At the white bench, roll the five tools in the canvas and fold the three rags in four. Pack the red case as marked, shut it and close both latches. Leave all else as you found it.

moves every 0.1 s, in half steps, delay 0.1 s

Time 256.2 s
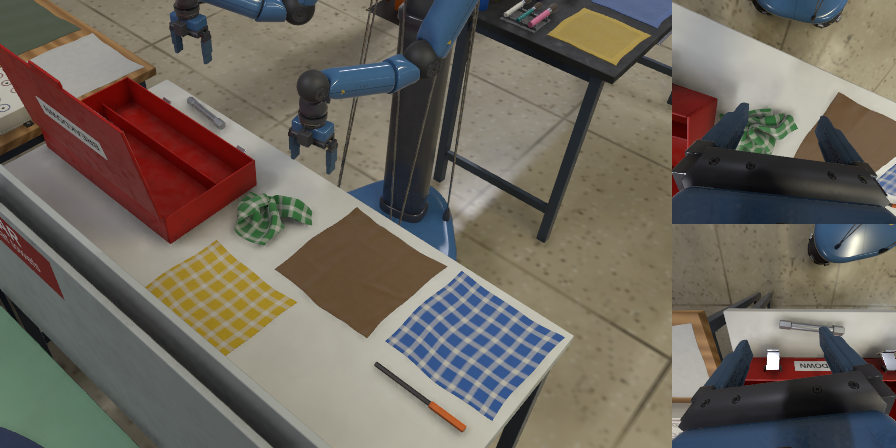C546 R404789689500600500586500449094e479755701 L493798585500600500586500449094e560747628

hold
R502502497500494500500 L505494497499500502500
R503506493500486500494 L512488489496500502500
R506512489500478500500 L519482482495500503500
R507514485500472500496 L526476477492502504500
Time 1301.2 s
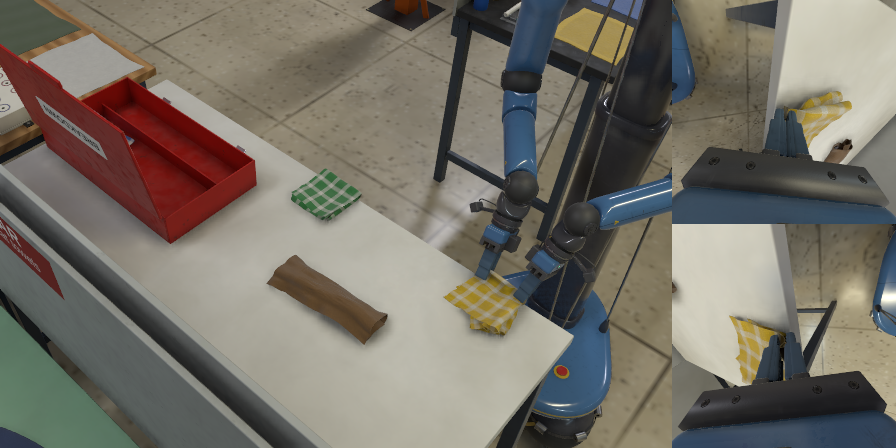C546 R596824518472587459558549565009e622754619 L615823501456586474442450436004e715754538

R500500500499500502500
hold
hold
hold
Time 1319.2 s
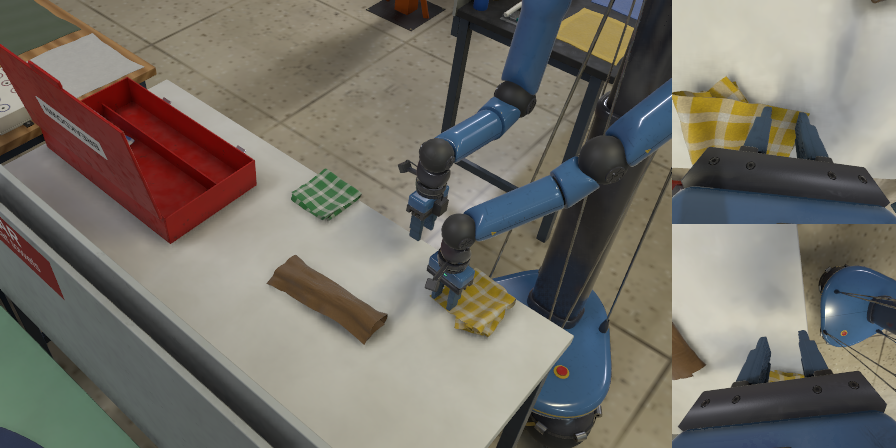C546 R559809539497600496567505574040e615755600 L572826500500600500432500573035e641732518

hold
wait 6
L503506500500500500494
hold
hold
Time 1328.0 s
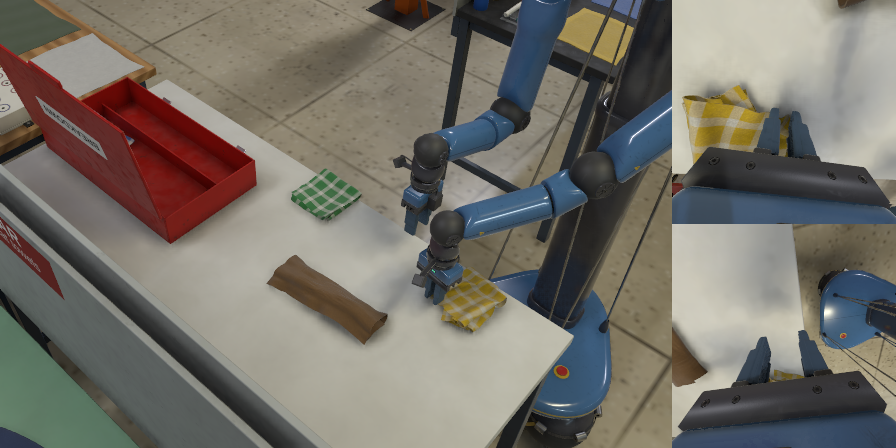C546 R557810543497600496567505574040e614767600 L566827503500600500436500577016e640744520

L502510501500500500497
hold
L502508501500500500497
hold
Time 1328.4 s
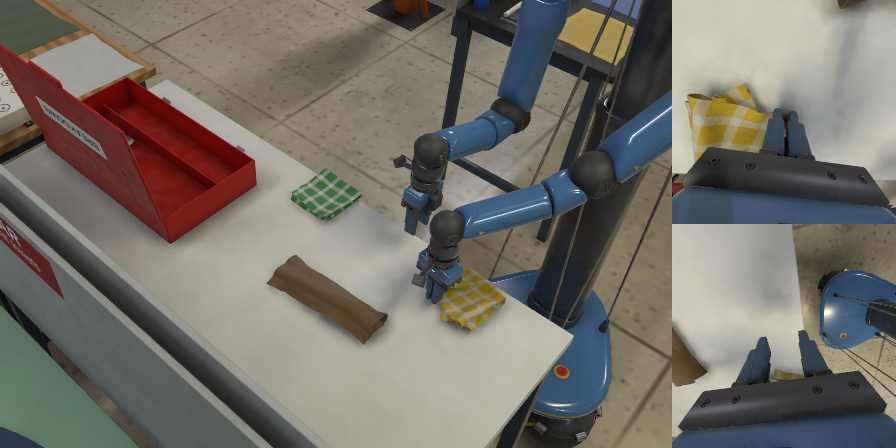C546 R557810543497600496567505574040e614767600 L566827503500600499436501576008e640743520

L503510500
hold
hold
hold
hold
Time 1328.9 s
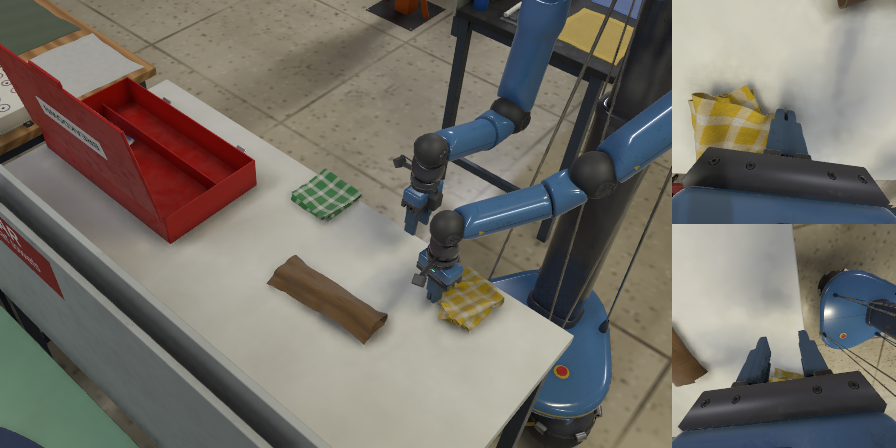C546 R557810543497600496567505574040e614767600 L566827503500600499436501576003e640743520

hold
L503508500
hold
L502510501
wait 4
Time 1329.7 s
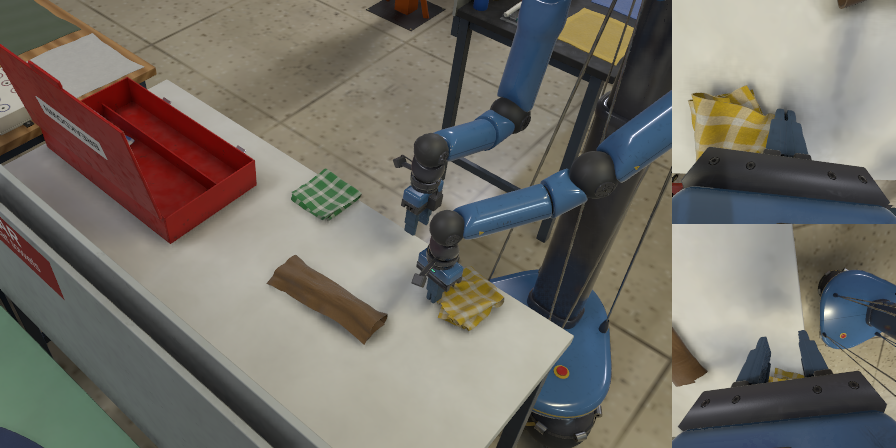C546 R557810543497600496567505574040e614767600 L566827503500600499436501576003e640743520

L503508500
hold
hold
L503510500
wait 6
L503508500
hold
L503510500
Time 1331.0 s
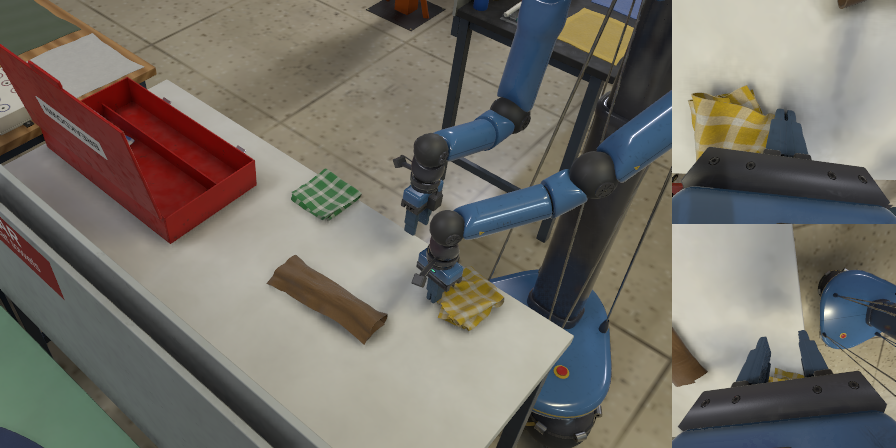C546 R557810543497600496567505574040e614767600 L566827503500600499436501576003e640744520

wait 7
L503508500
hold
L503510500
hold
hold
hold
hold
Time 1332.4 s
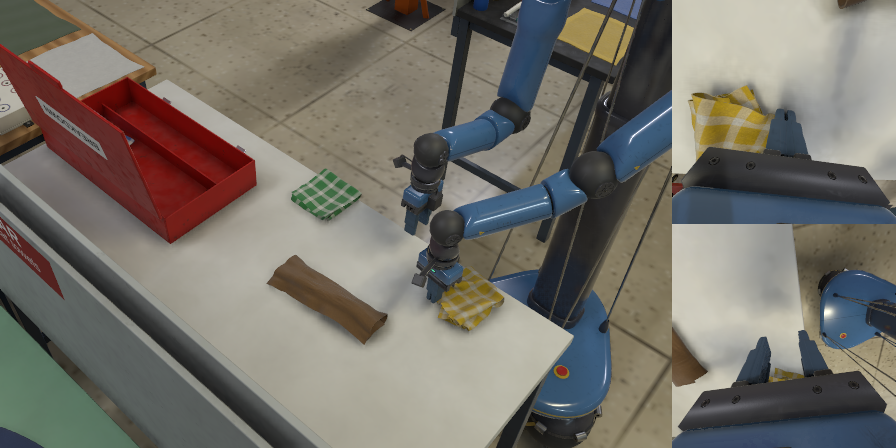C546 R557810543497600496567505574040e614767600 L566827503500600499436501576003e640743520

hold
hold
hold
hold
L503508500
hold
L503510500
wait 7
R500500497500502500500 L506496499500496500500
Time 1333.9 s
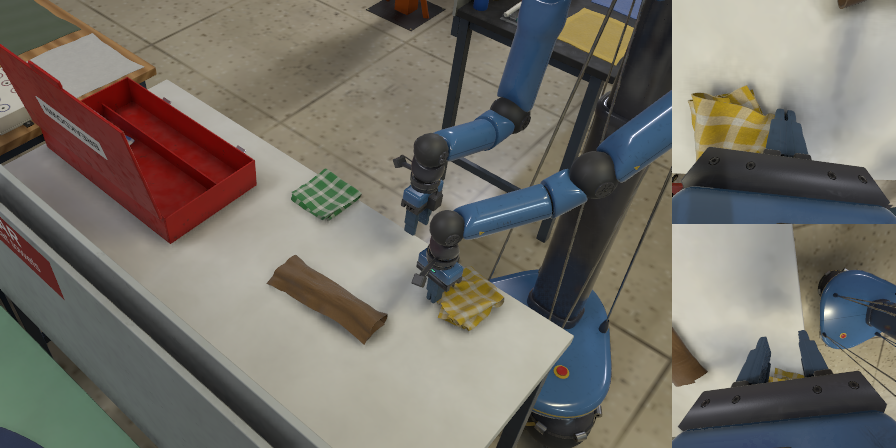C546 R557810543497600496567505574040e614767600 L566827503500600499436501576003e640743520

R501500496 L510484497500490500500
R504498495 L511468496502486501500
R507498495 L514458496502484501500
R509498492 L524464496503476500500
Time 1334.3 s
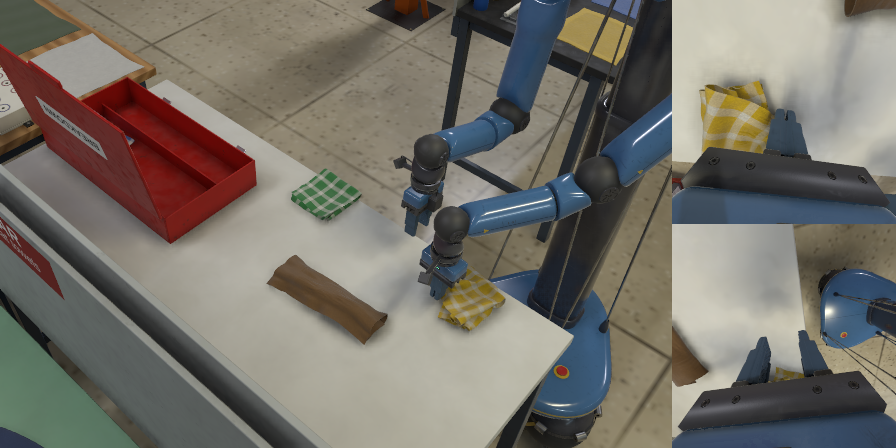C546 R557809542497600496567505574040e614767600 L568822502500600500430500571003e644747520

R510498488 L529476492504470501500
R512500484 L529484490505468504500
R512500484501500498500 L529484490505468504500
R512500484 L529484490506468502500
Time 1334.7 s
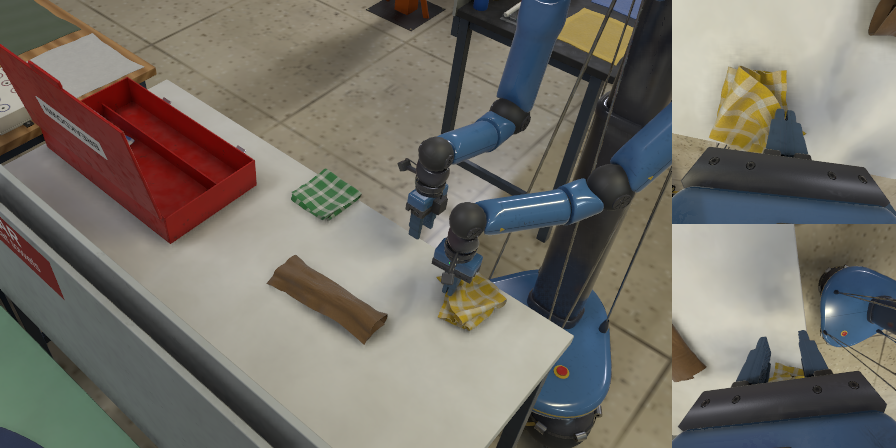C546 R559809540497600496567505574040e614767600 L574816500498600503415497553003e651752520

R512500484 L527484491506466502500
R512500484 L529484490504466501500
R512500484501500498500 L530484491504468501500
R514500483 L529486492506468502500
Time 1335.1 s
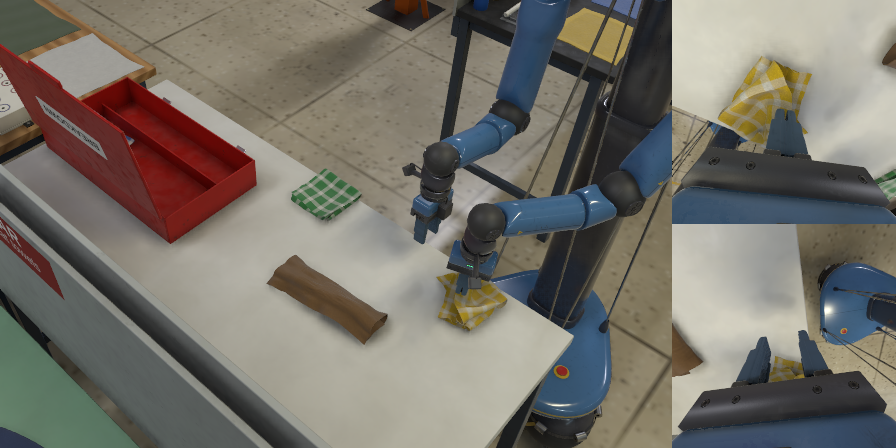C546 R562809536497600497567504574040e614767598 L580812498495600506405493530003e658756520

R516502480 L527490491506468502500
R520504475 L530496491506468502500
R522506469501500498500 L530502491507468501500
R526506467 L529504492507468501500
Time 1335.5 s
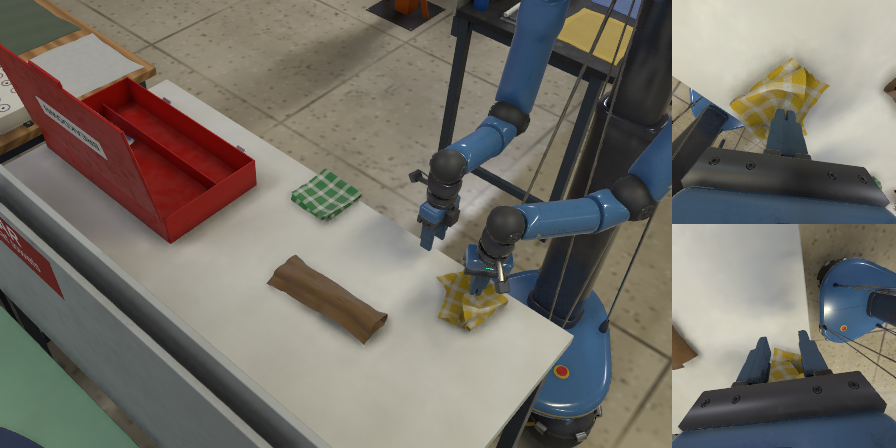C546 R566810531498600498567503574040e613767596 L587811496491599509401491504003e665760520

R526506467501500498500 L529504492507468501500
R525506466 L532504492507468501500
R525506469501500498500 L530504491506468499500
R524506470 L529504492506470499500
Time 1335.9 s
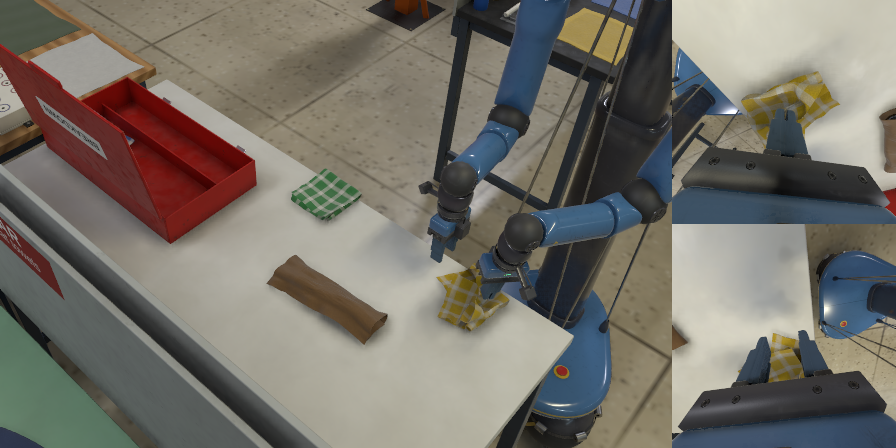C546 R572812523499600499567502574040e612766593 L594812494488599512403491479003e672762521

R522506472 L525504494507472501500
R517506478501500498500 L519502495506476499500
R512502484 L515502497503484500500
R507500491 L510500497503492500500
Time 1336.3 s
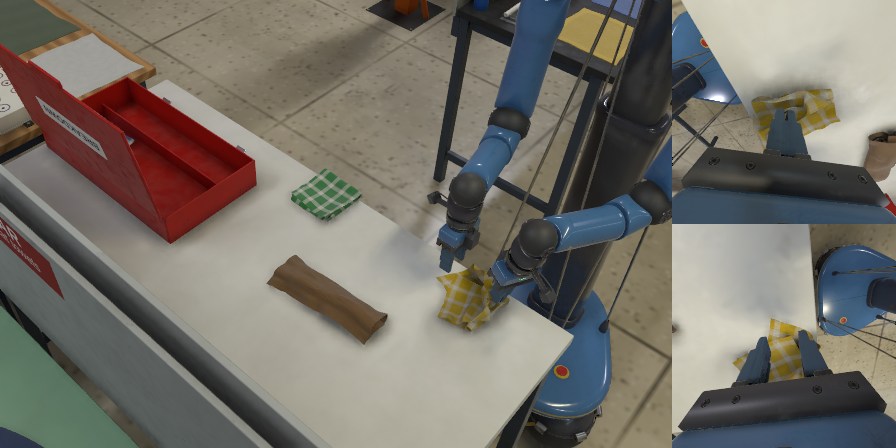C546 R576813518500600500567500574040e612765589 L599812493486598513409492460003e677764522

R502500497 L503500500
hold
hold
hold
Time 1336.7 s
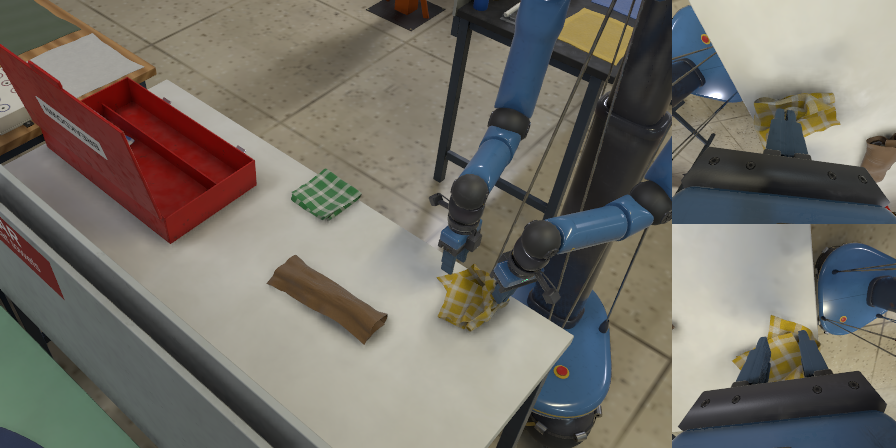C546 R577813517500600500567500574040e612765588 L600812493485598514410493458003e678764522

hold
R499504504500508500500
R498508506500518500497
R498512509500526500500
R496514512500530500500
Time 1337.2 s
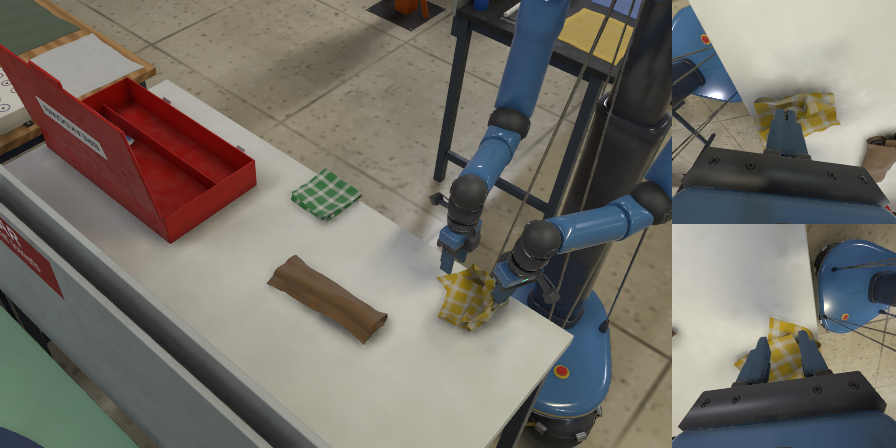C546 R576814518500600500572500569040e612765589 L600813493486598514410493458003e678764522

R496514512500532500500
R497514510500532500500
R497516513500532500496
R497516513500532500495
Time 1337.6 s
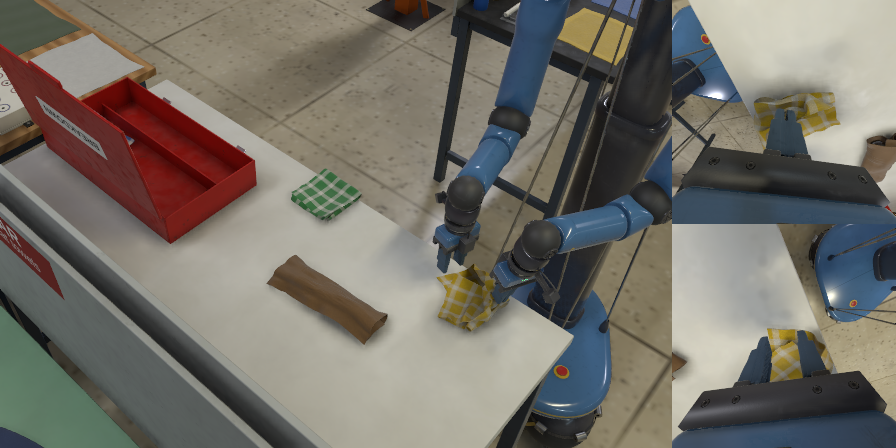C546 R576817520500600500587500550037e612766591 L600812493486598514410493458003e678764522

R498518506500526500500
R498522499500520500500
R501524496500514500500
R503522493500508500500
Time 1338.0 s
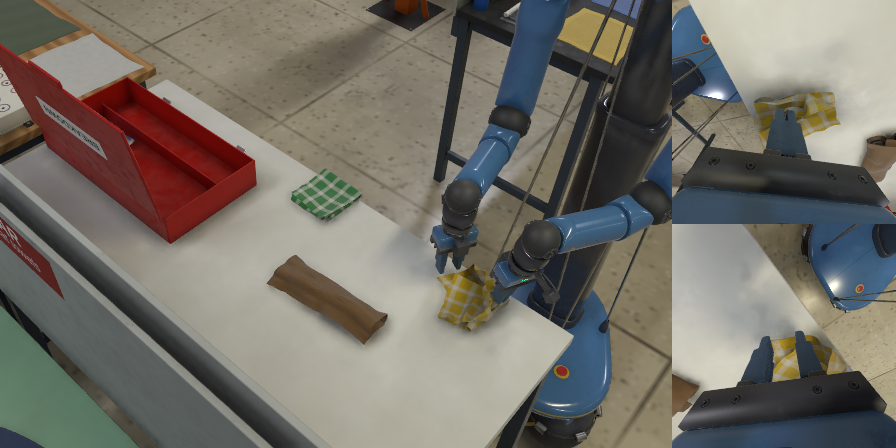C546 R575822521500600500596500530032e613766592 L600812493486598514410493458003e678764522

R502518491
R501514493
hold
hold
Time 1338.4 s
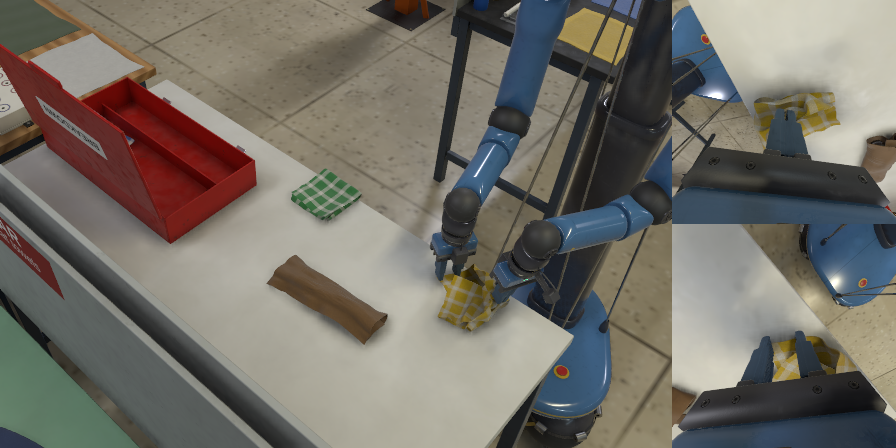C546 R575826520500600500596500527032e612766591 L600813493486598514410493458003e678764522

hold
hold
R501496498500502500500
R503494500
R506494502
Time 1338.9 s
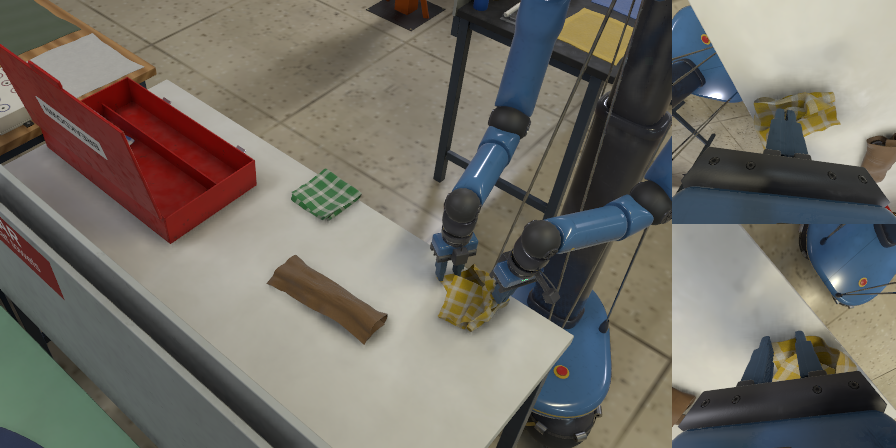C546 R576826520500600500596500527032e612766591 L600813493486598514410493458003e678764522

R510496503
R510500503
R507502503
R504504501
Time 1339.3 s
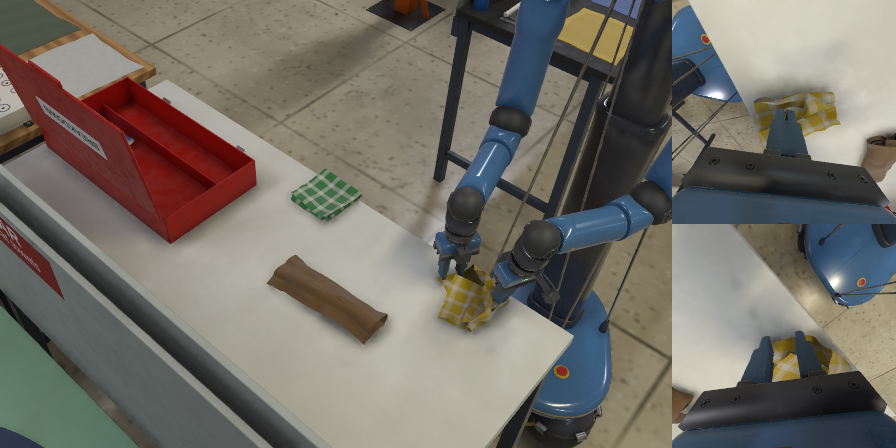C546 R577825520500600500596500527032e613766592 L600812493486598514410493458003e678764522

R503506500
R500504500
hold
hold
hold
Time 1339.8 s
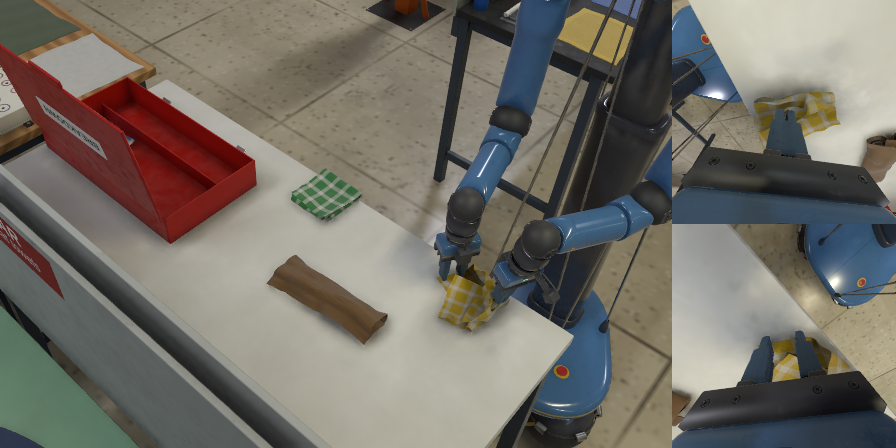C546 R578826520500600500596500527032e613766592 L600812493486598514410493458003e678764522

R500502500
R500504500
R500504500
R500506500500500500495
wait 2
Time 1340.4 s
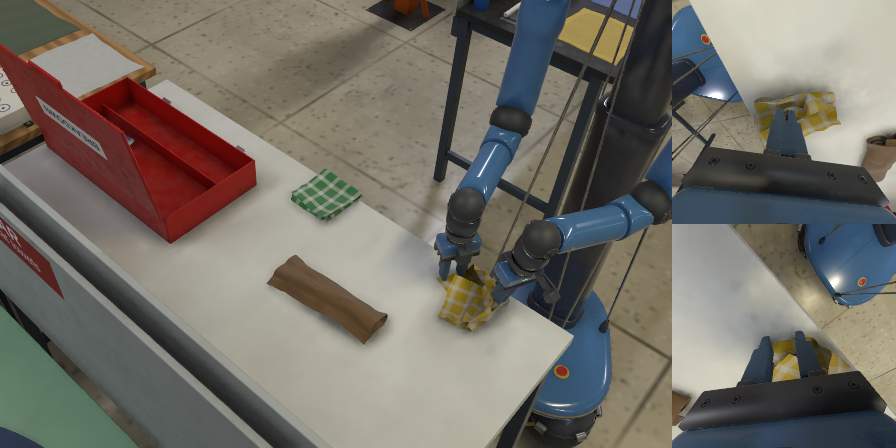C546 R578826520500600500596500527032e613766592 L600812493485598514410493458003e678764522

hold
R502508501500500500495
hold
R500506503500500500496
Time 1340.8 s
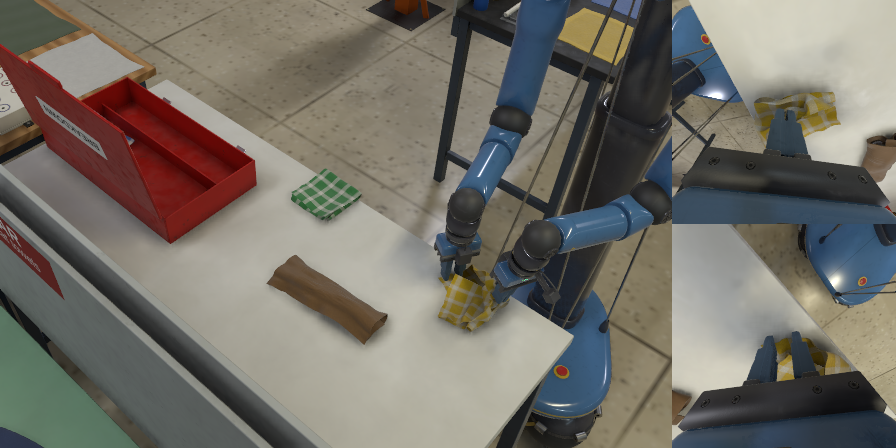C546 R578826520500600499596500527023e613766592 L600812493485598514410493458003e678764522

hold
R500508503503500500495
hold
R500508503500500500496
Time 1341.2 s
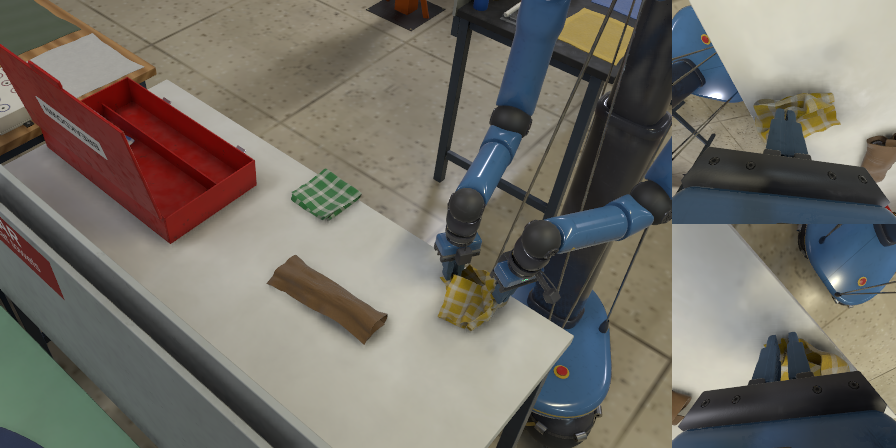C546 R578826520500600500596500527015e613766592 L600812493485598514410493458003e678764522

R500508503500500500500
R500508503503500500496
hold
R502508501500500500497
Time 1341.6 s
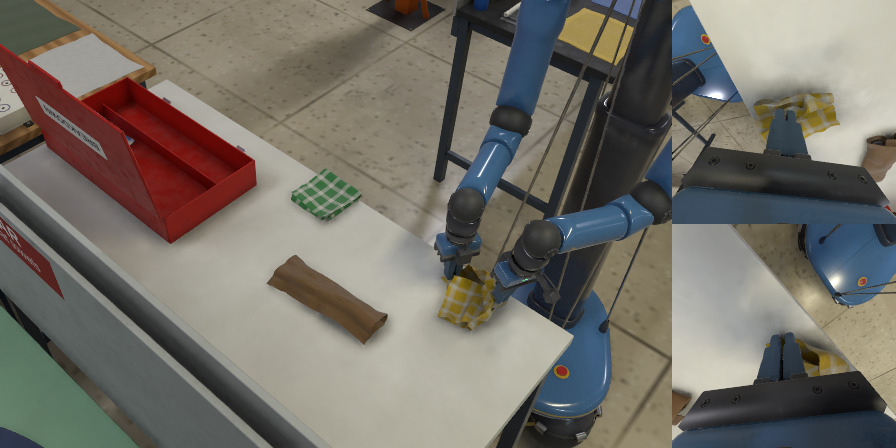C546 R578826520500600500596500527007e613766592 L600812493485598514410493458003e678764522

hold
hold
hold
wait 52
R500494497 L502490491497496500500
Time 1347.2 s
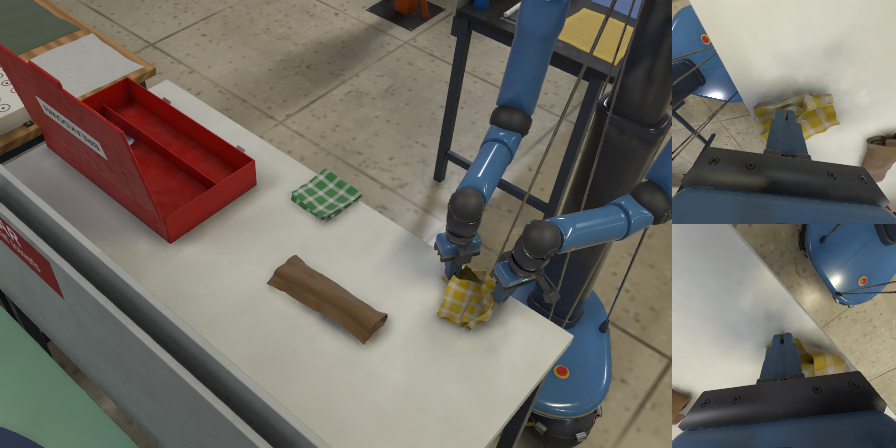C546 R578826520500600499596501527003e613766592 L600812493485598514410493458003e678764522

R499478492499502502500 L505476484492490501500
R500458484496504505500 L507466478487488500500
R501446483496504505500 L510462478487486500500
R499444482495502503500 L512458476487484500500
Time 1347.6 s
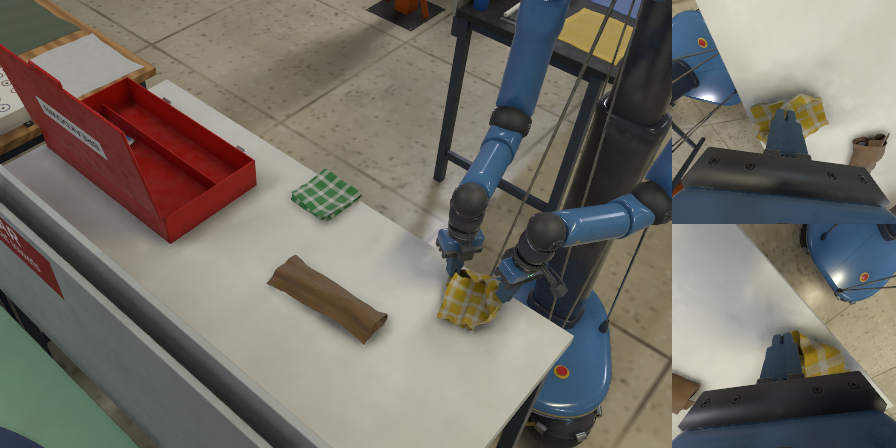C546 R578820518498600498597503525002e613766592 L601807489484599506413489452003e679764522

R498446480495502503500 L511458473487484497500
R493450474495504506500 L505464468488484498500
R488454467493506505500 L500470464490484503500
R484456462492506507500 L499472463492484504500
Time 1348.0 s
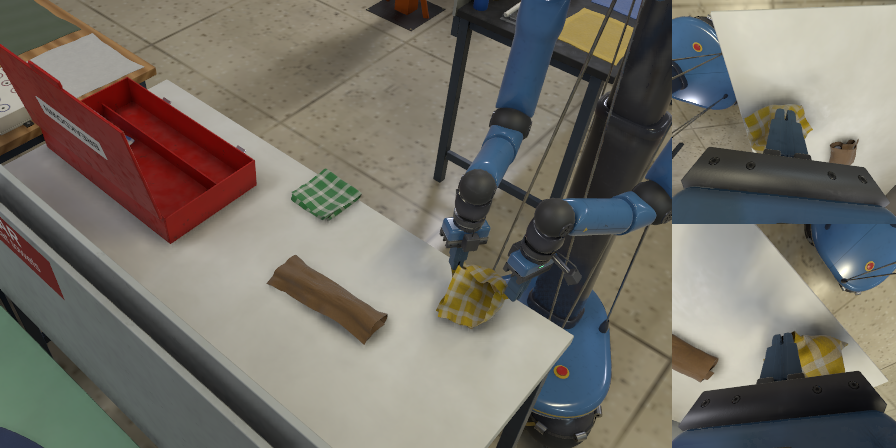C546 R577808513494600494597508522002e612765589 L603798482485599495420484442003e679764522

R483458461492506507500 L497472462493486502500
R484458462491506505500 L497474462493486502500
R483458463491506505500 L499474463493484502500
R485460465492506507500 L499474466493484502500
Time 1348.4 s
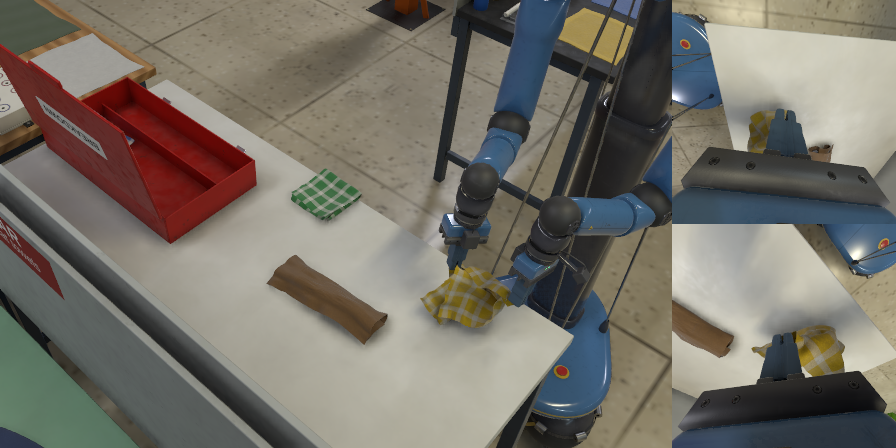C546 R573799504489599487598513517002e610764583 L602792474483598488427479435003e676763520

R487464469493506505500 L498476468495486503500
R488470473493504505500 L498482473495490503500
R491476480495502503500 L501486480496492502500
R496488489 L500492490
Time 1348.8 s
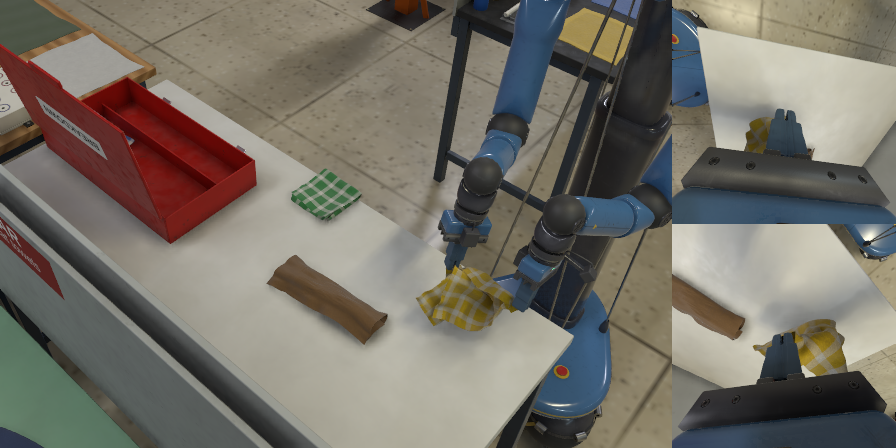C546 R570791497484597483598518512002e608762577 L602788467483597482434475429003e674762517

hold
hold
hold
hold
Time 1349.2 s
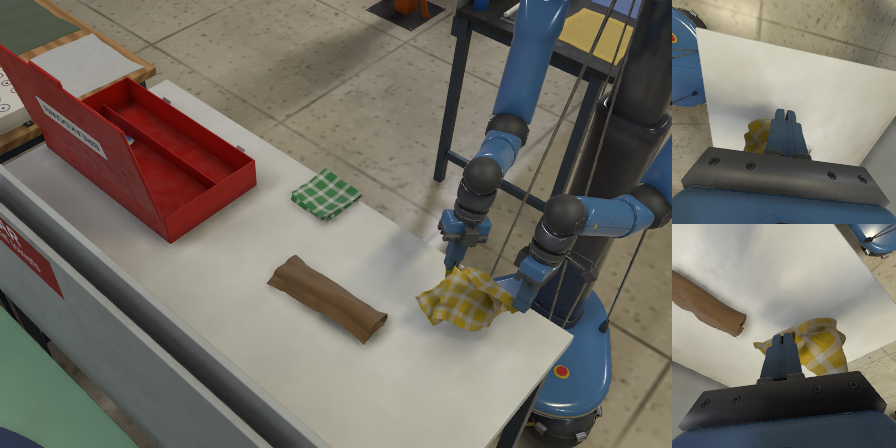C546 R569790496484597482598518512002e608761576 L602787466483597482435475428003e674762517

hold
R500496500 L500496500
R500484500e500486500 L500484500e500486500
R500468500e502468501 L500468500e500468500
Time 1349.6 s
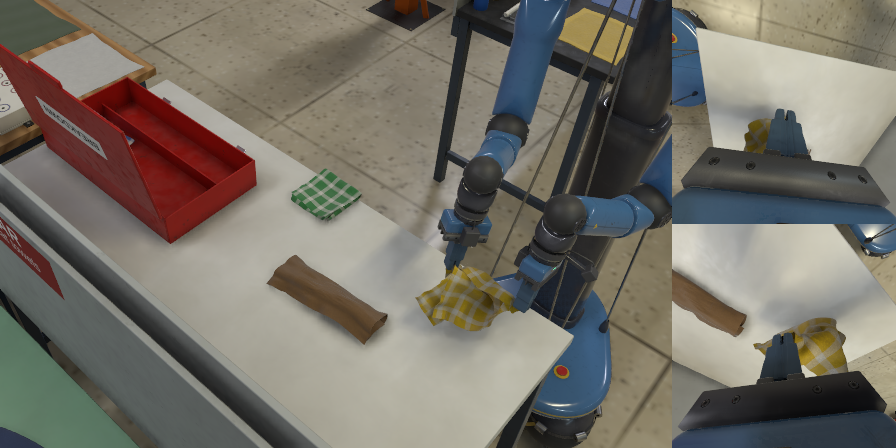C546 R569790496484597482598518512002e608761576 L602786466483597482435475428003e673762517

R502456501e500458500 L502458501e500458500
R500454503e500458500 L502456501e500458500
R502460501e502460501 L502458501e500460500
R500472500e502468501 L500470500e502466501
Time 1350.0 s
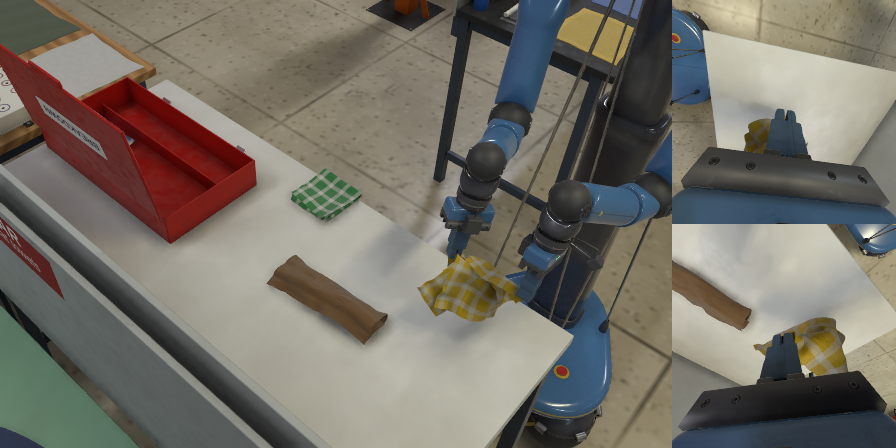C546 R569780496484597482598518512002e608753576 L602777466483597482435475428003e673754516

hold
hold
hold
hold
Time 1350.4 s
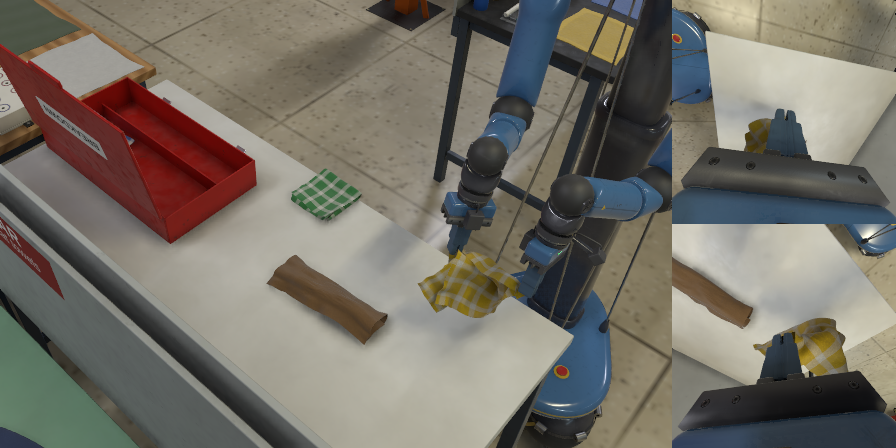C546 R569778496484597482598518512002e608749576 L602775466483597482435475428003e674750517

hold
hold
hold
hold
hold
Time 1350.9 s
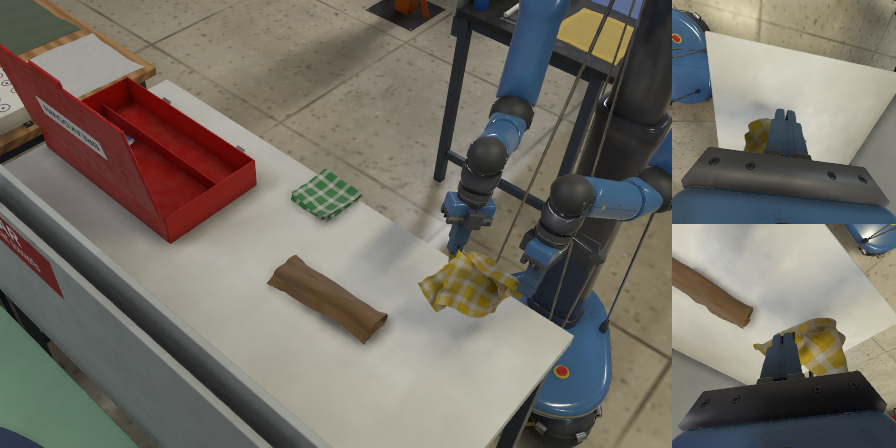C546 R569778496484597482598518512002e608749576 L602774466483597482435475428003e673750517

hold
hold
hold
R493490492498502503500 L496490492498500503500
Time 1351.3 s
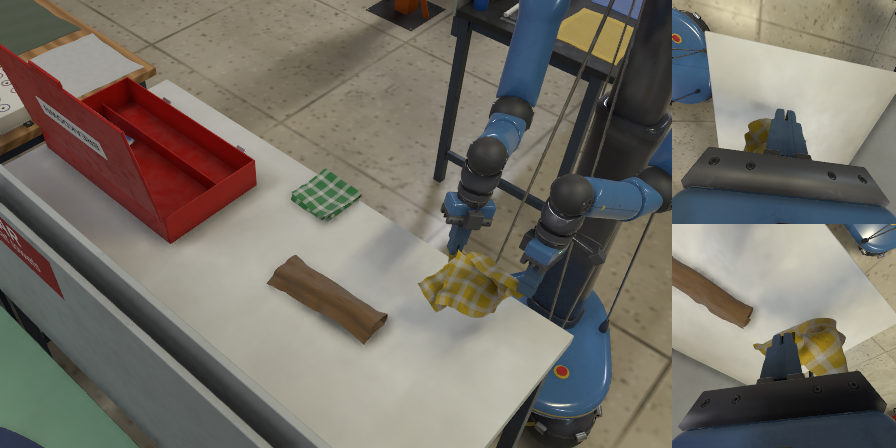C546 R569778496484597482598518512002e608749576 L602774466483597482435475428003e673750517

R487480482493504505500 L491482480495500503500
R483470473492504507500 L487474469493500505500
R479466468492504507500 L484470462492500507500
R476464466489504507500 L483468461491500508500
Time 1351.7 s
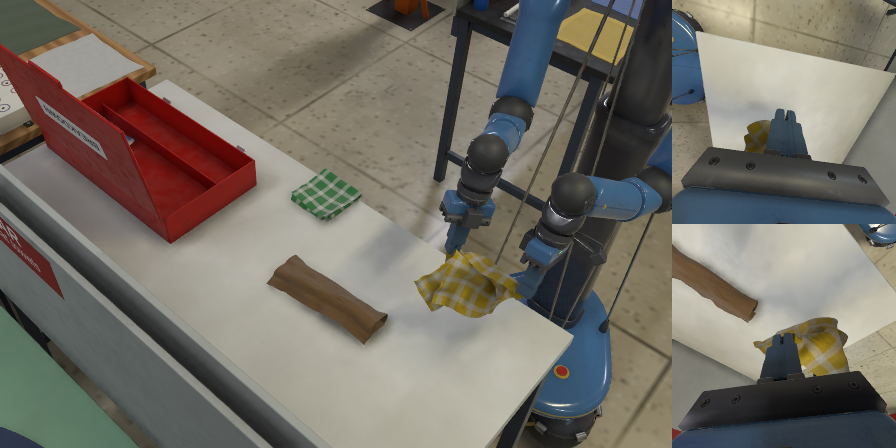C546 R567774493481596479597522509002e607748573 L600771462480596478436471429003e672749515

R473464466489504507500 L482468462491500508500
R475464467489504507500 L482466462491500508500
R478464467489504507500 L484466462491500508500
R476464466489504507500 L483466461491500508500
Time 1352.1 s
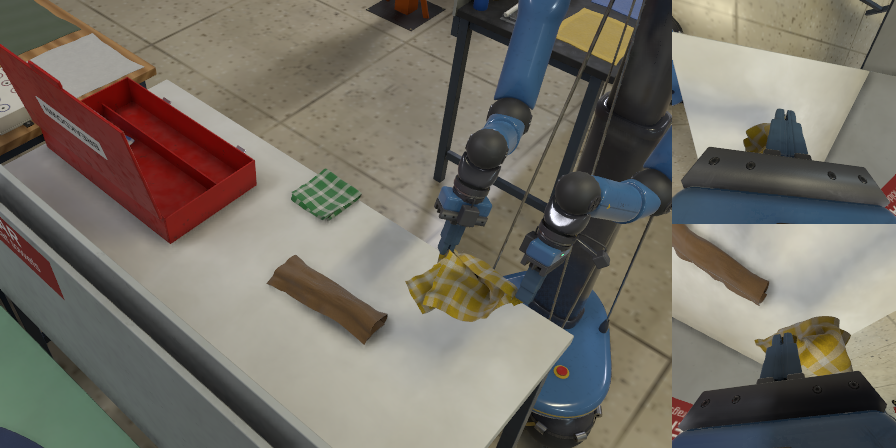C546 R561766485475593473596527504002e604745568 L596764454475593472438462431003e668747511

R476464466489504507500 L482468462491500508500
R477464468491504508500 L483470463491500508500
R478468473492504507500 L485472468492500507500
R485474478492504507500 L487476474493500505500
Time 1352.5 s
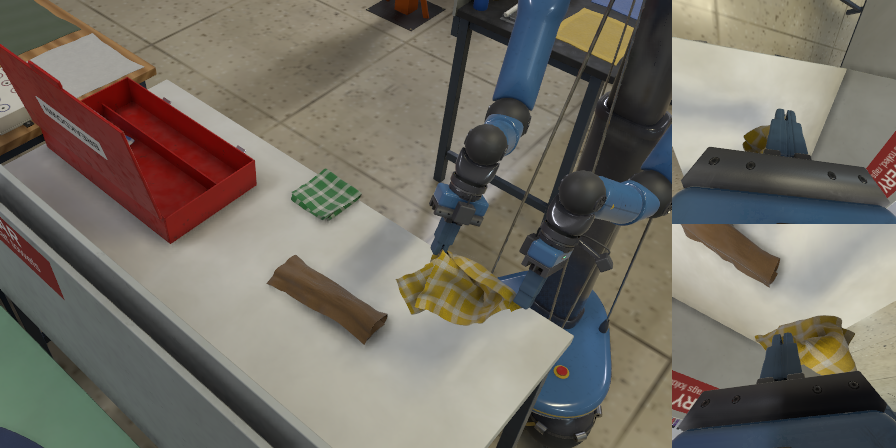C546 R556758478469589467595532499002e602742563 L592757445469589466440454434003e665744507

R488480483493502505500 L492482481495498503500
R495488491 L497488490
R498496499 L500494497499500502500
hold
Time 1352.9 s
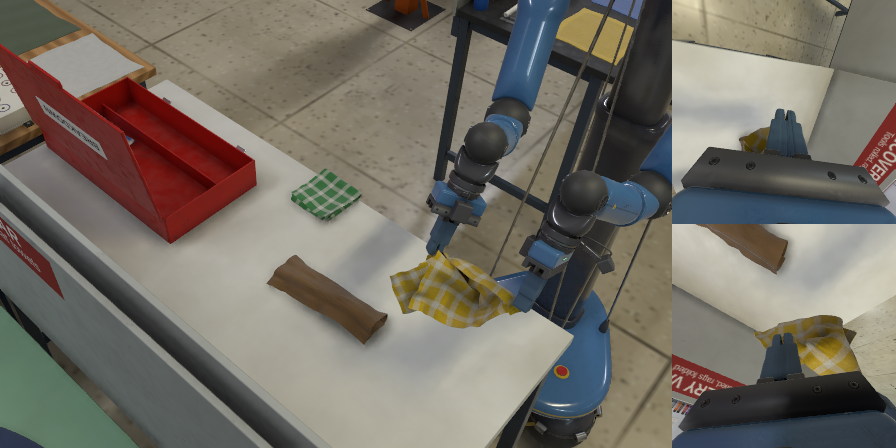C546 R553754474466587463594535496002e601740560 L590753441467587463442450435003e663742505

hold
hold
hold
hold
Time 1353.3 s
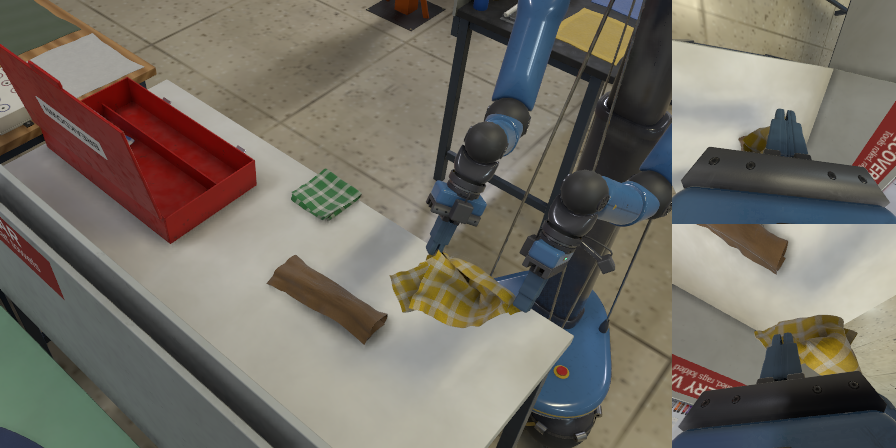C546 R553754474466587463594535496002e601740560 L590753440467587463442450436003e664743505

hold
hold
hold
hold
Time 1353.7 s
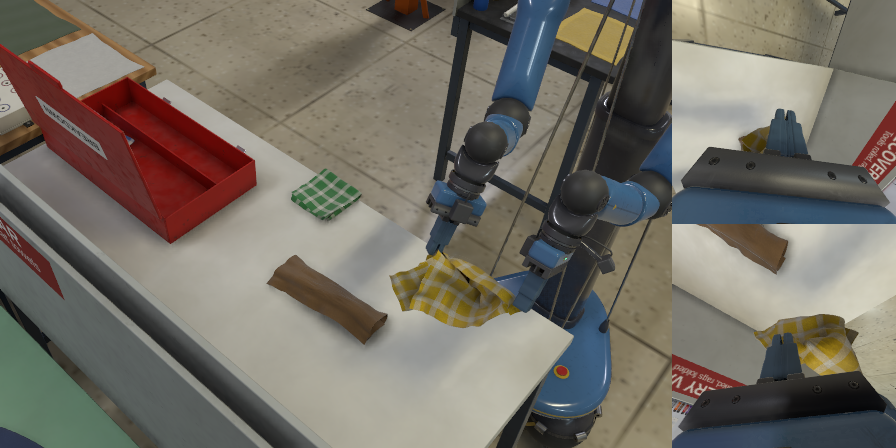C546 R553754474466587463594535496002e601740560 L590753440467587463442450436003e664743505

hold
hold
hold
R499500502497506498500 L503500500
R496500505494512495500 L505500497
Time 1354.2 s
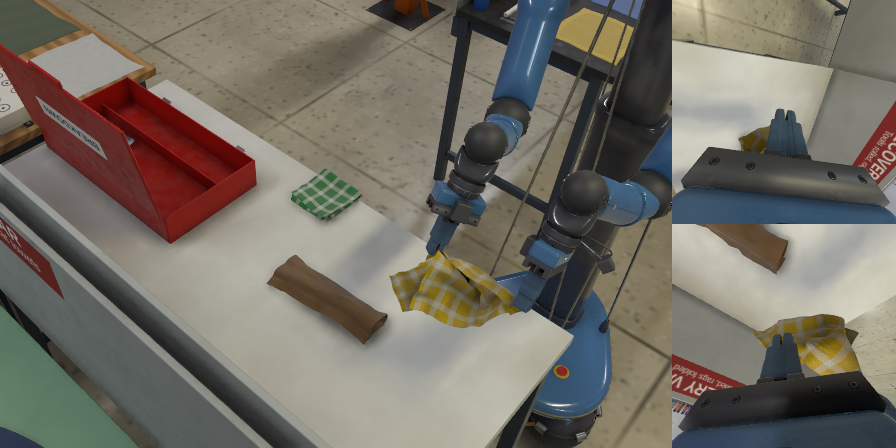C546 R553754474466587463594535496002e601740560 L590753440467587463442450436003e664743505

R494500508493516492500 L508500493
R491500508492520491500 L509500492
R491498508492522491500 L509500492
R491500508492520491500 L509498492501502498500
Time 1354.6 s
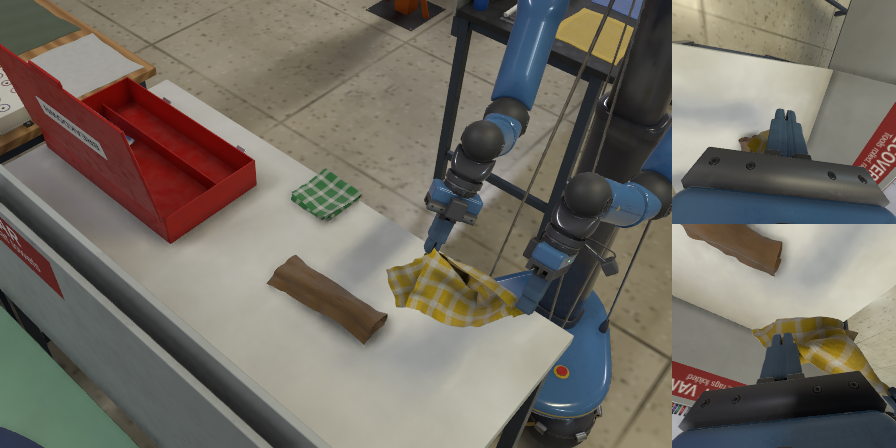C546 R552754475466587463594529483002e600741561 L591753439467587463442450436003e664743504

R493500505493516492500 L508498493
R496500505497512495500 L507500495500500500500
R498498503497508498500
hold
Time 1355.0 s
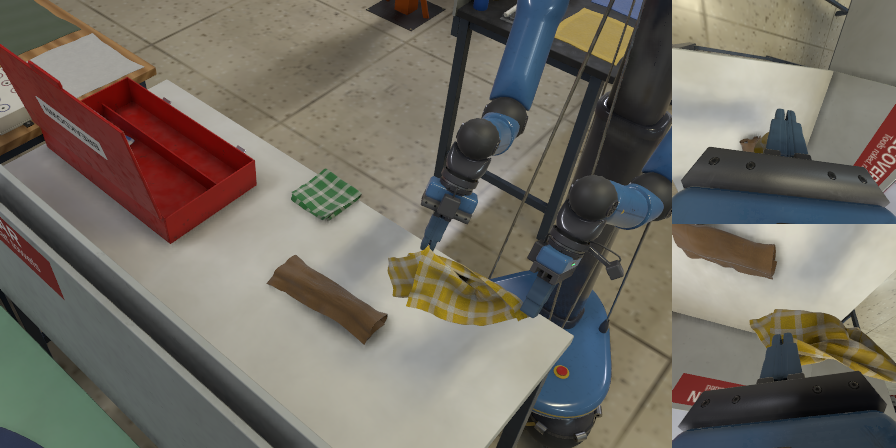C546 R550754476467587463593523470002e600741562 L593753438467587463441451436003e665743504

hold
hold
hold
hold
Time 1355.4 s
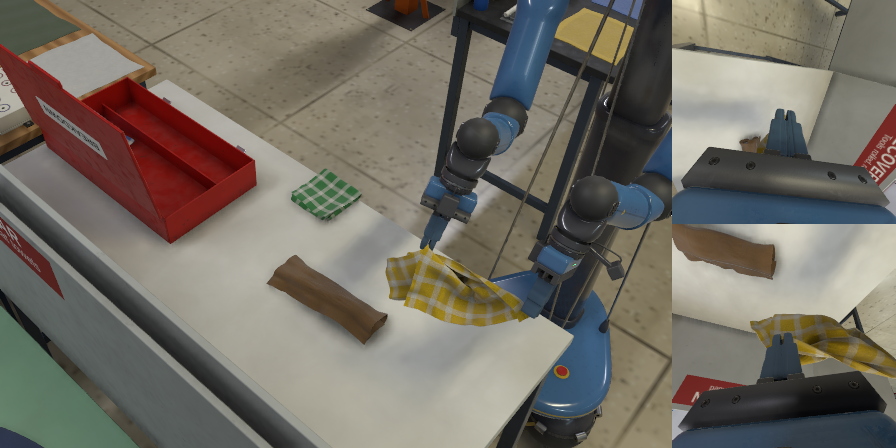C546 R550754476467587463592522469003e600741562 L593753438467587463441451436003e665743504

hold
hold
hold
hold
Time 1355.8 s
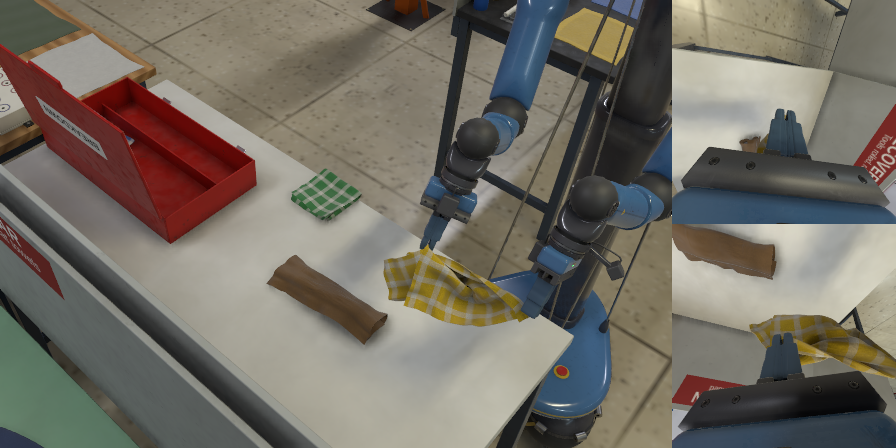C546 R550754476467587463592522469003e600741562 L593753438467587463441451436003e665743504

hold
hold
hold
hold
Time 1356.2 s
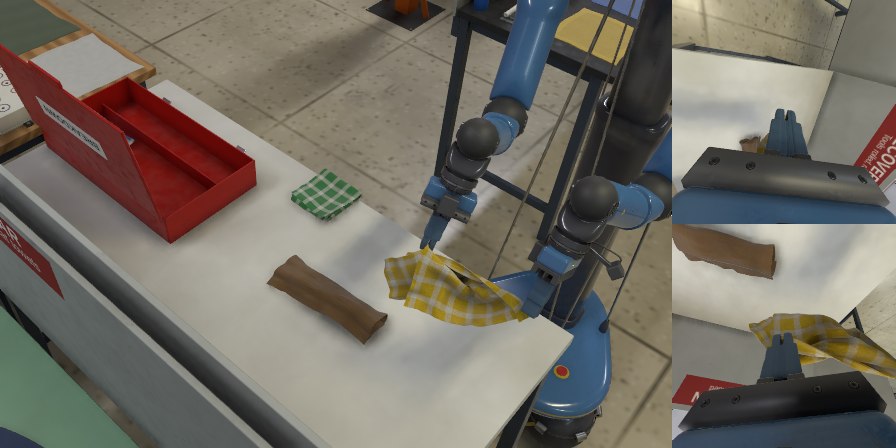C546 R550754476467587463592522469003e600741562 L593753438467587463441451436003e665743504

hold
hold
hold
hold
